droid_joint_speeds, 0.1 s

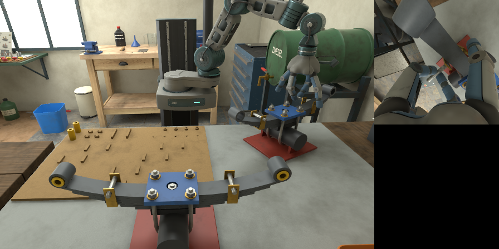R joints -71 20 22 90 -1 68 116, 371 478 158, 0 0 -100, 43 -90 0, 3, tips 0 -12 156, 97 0 156, 0 11 157, -97 0 156. Torso joints 592. Base. Camera 1216 36 487, -89 1 -46, 2 100 -2

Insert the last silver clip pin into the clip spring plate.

[0.08, -0.04, 0.16, -0.23, -0.01, 0.07, -0.03, 1.00, 0.000, 0.000, 0.000, 0.000, 0.000, 0.000, 0.000, 0.000, 0.000, 0.000, 0.000, 0.000, 0.000, 0.000, 0.000, 0.00]
